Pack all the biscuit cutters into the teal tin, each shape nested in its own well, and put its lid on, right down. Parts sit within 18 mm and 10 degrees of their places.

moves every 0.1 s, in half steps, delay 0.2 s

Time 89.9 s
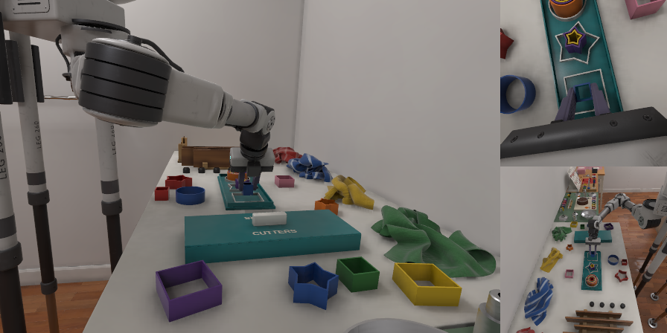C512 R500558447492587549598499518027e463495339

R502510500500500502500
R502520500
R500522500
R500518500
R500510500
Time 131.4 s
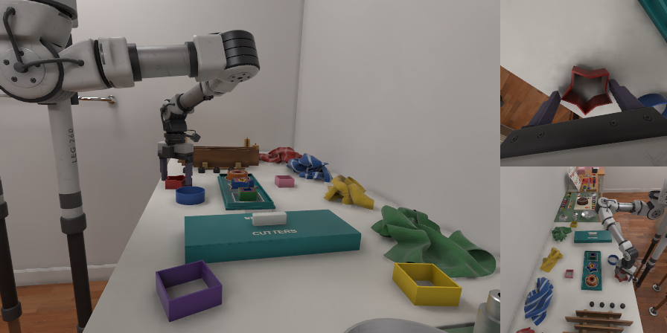C512 R442565479501600500590499457089e491475411

R500480500
R504458500500500500496
R522432496
R544418495
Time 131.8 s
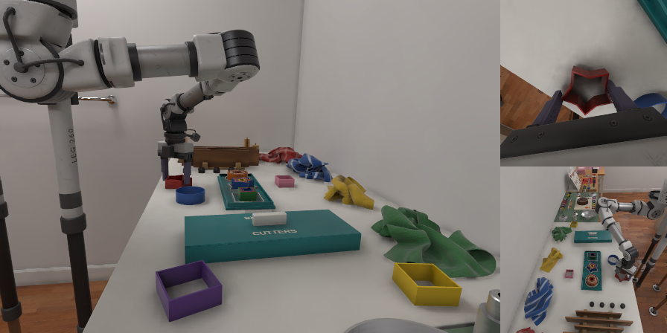C512 R442564479501600500590499457078e491474411

R572428492
R594452491
R607476488
R613492487
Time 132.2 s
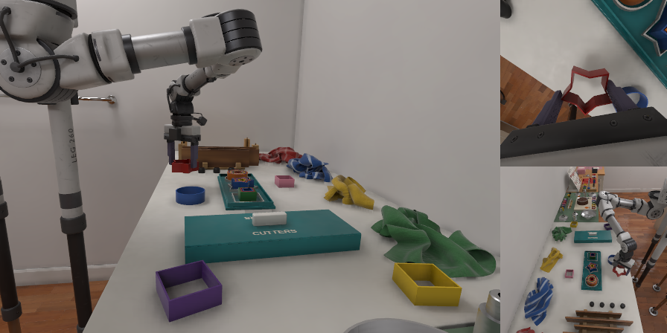C512 R450549478501600500590499457078e492467402

R613500487
R613504487
R611510487
R605520488
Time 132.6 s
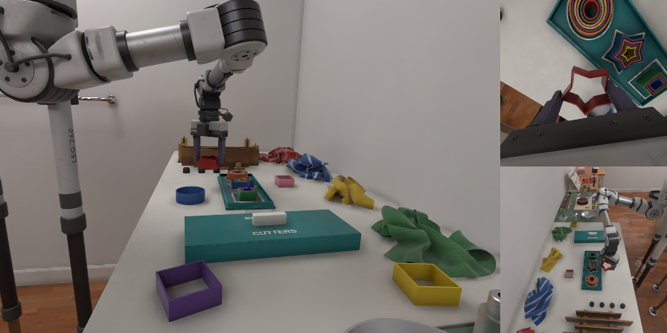C512 R472546476501600500590499457078e494467391

R580532492
R548538496
R520528498
hold
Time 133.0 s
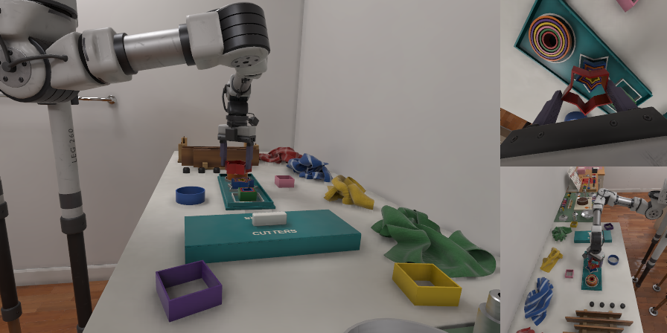C512 R492550473501600499590499457078e495471386

hold
hold
R498502500500502500500
R498508498
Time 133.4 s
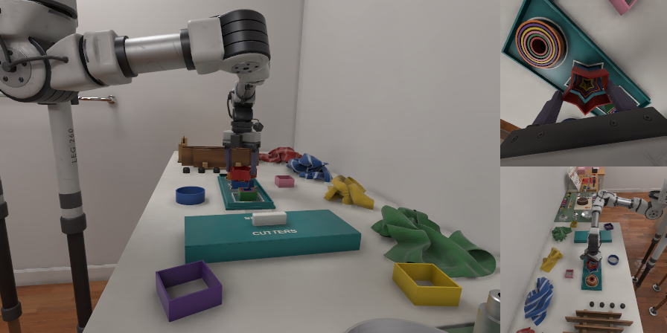C512 R495553473501600500590499457078e495473386

R498518498
R500526500502500500500
R500534500
R500538500
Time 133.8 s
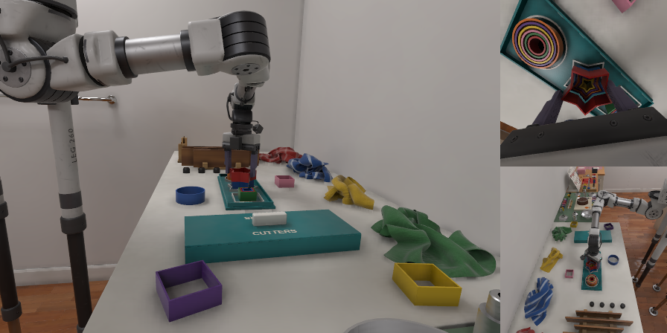C512 R495555473501600500590499456078e495473386

R500530500
R500520500
hold
hold
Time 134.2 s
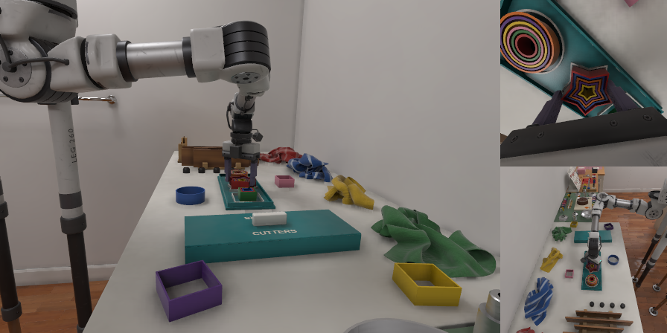C512 R495562473501600500590499456078e496477386

hold
R500500500500500500516
hold
hold
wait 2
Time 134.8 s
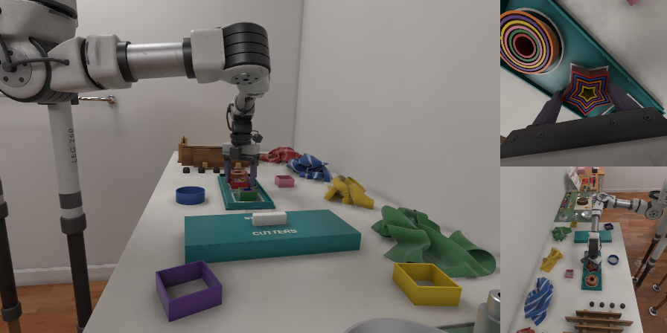C512 R495563473501600500590499456083e496478386

hold
R500490500
R500472500
R485458489500498500500
R461454469500494500500
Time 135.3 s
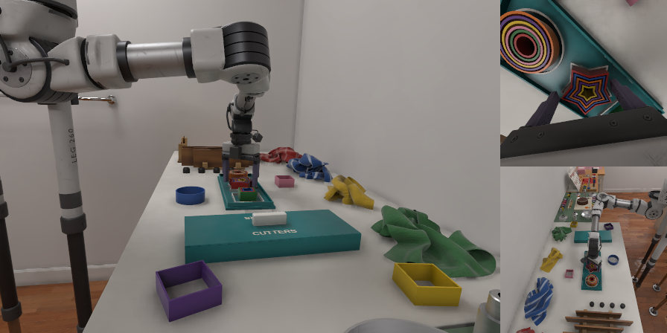C512 R495561473501600500590499456094e496477386

R440462451500490500500
R425476442500486500500
R419490438498486500500
R419498436498484502500
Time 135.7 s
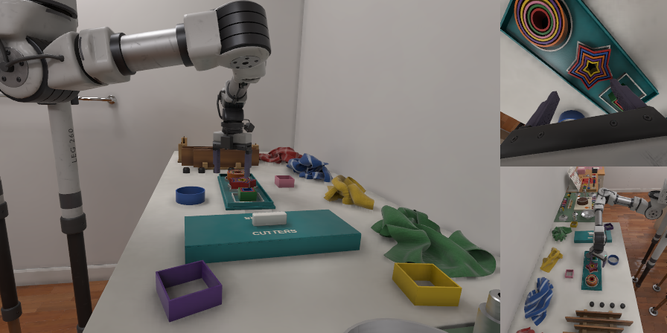C512 R486553466502600501592499460094e495471381

R419502436498484502500
R419508434500484502500
R429514443500486500500
R449520458500488500500
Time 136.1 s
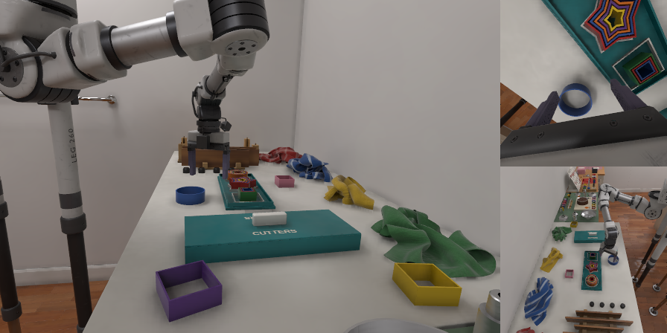C512 R470553453501600500596499471094e493467371

R470518476498492500500
R485510491
hold
R500500500
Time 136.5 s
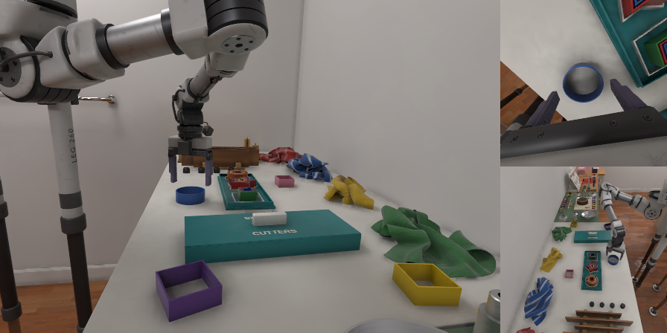C512 R460556446501600501597499478094e493467367

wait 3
R500512500500500502500
R500522500
R502534500
R502536502
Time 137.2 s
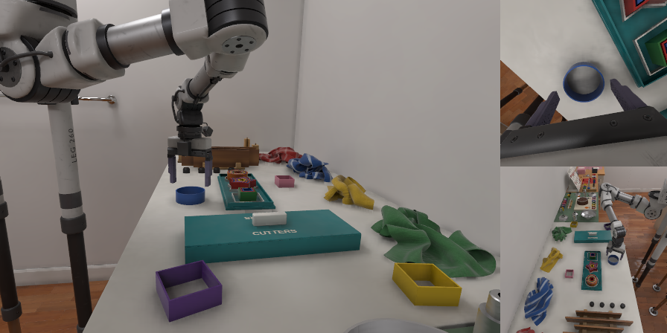C512 R460557446501600500598499478094e493468367

R500532500
R500522500
hold
R500504500
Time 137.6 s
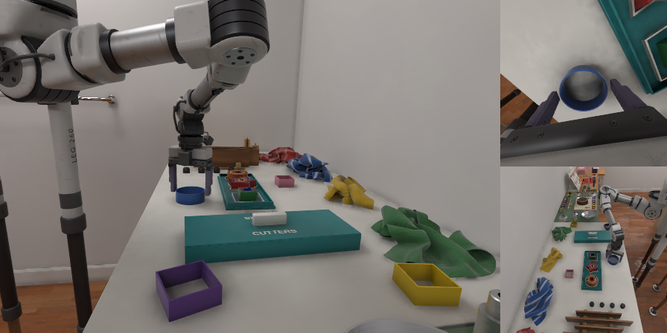C512 R460563446500600500598500478094e494472369

hold
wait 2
R500498500500498500485
hold
R500500500500500500500
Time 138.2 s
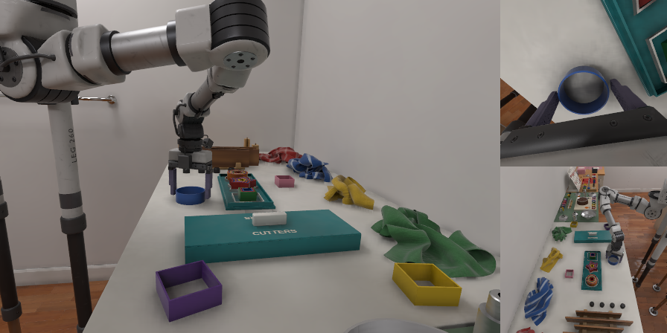C512 R460565446500600500598500478094e494473369

hold
hold
hold
R500490500
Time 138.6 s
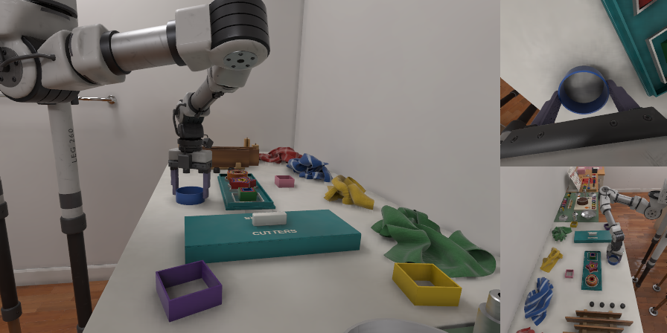C512 R460565446500600500598500478081e494473369

R500472500500500500497
R505446510500500500497
R514422523500500500497
R528420546
R539438567
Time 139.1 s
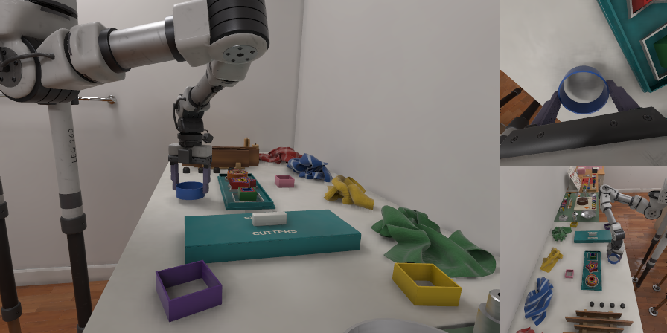C512 R460559446500600500598500478081e493469368

R549462584
R553482592
R556496594
R557500594
